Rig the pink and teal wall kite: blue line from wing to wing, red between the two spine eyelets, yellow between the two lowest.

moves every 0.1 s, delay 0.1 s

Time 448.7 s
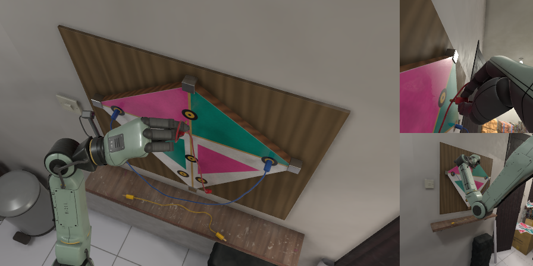C559 R490673363588539527545414477000t519545647i524571650m509554576r487552568e418748300

hold
R500500500501500500500
hold
hold
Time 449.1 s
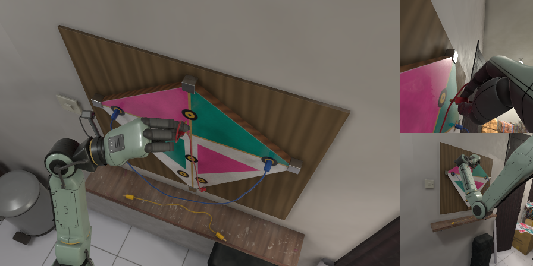C559 R490673363588538527545414477000t519545647i524571650m509554576r487552568e418748300

hold
hold
hold
hold
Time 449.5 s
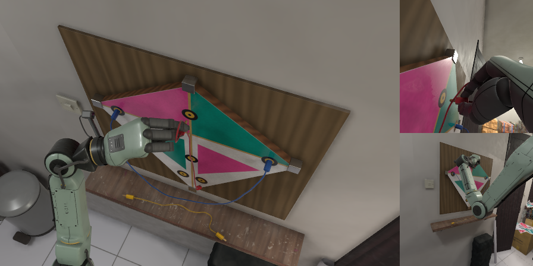C559 R490673363588538527545414477000t519545647i524571650m509554576r487552568e418748300

hold
hold
hold
hold
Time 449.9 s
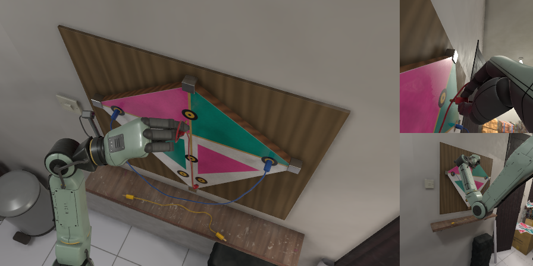C559 R490673363588538527545414477000t519545647i524571650m509554576r487552568e418748300

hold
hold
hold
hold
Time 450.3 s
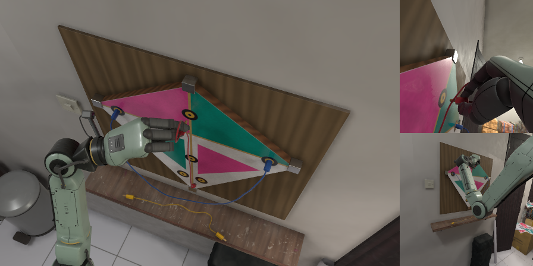C559 R490673363588538527545414477000t519545647i524571650m509554576r487552568e418748300

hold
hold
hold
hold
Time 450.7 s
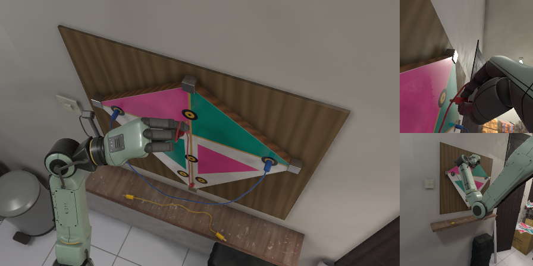C559 R490673363588538527545414477000t519545647i524571650m509554576r487552568e418748300

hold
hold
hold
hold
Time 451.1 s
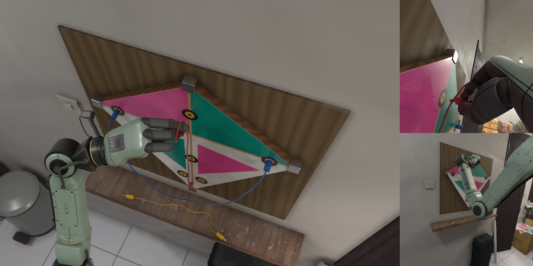C559 R490673363588538527545414477000t519545647i524571650m509554576r487552568e418748300

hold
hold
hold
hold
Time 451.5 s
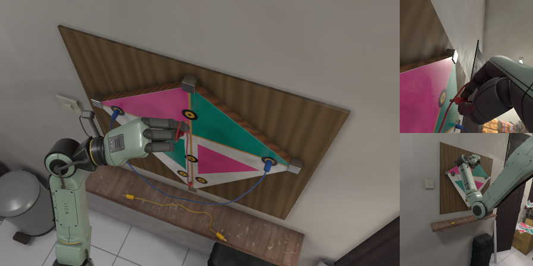C559 R490673363588538527545414477000t519545647i524571650m509554576r487552568e418748300

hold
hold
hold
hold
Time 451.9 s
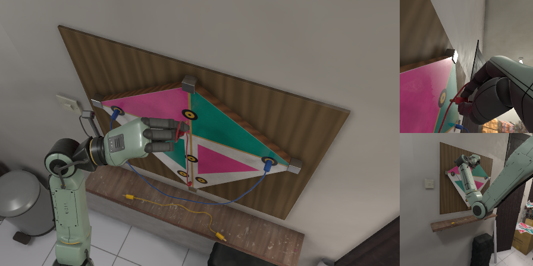C559 R490673363588538527545414477000t519545647i524571650m509554576r487552568e418748300

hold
R500494499497500501500
R501487498495501502500
R500476493497503502500
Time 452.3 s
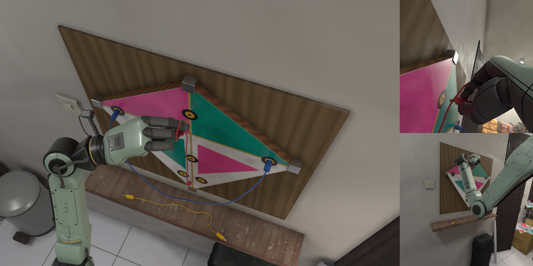C559 R490672362588540526546413479000t519545647i524571650m509554576r487552568e418748301

R498465488500504501500
R496459483501504501500
R495457480501504501500
R495460478501504502500
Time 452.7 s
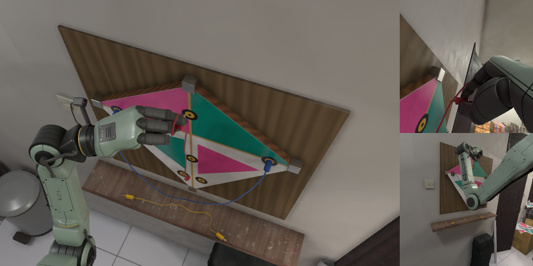C559 R489656356588542521546414477000t519545647i524571650m509554576r487552568e419740312

R495465478501504503500
R496474478502505503500
R496482479502505503500
R495489479502504504500
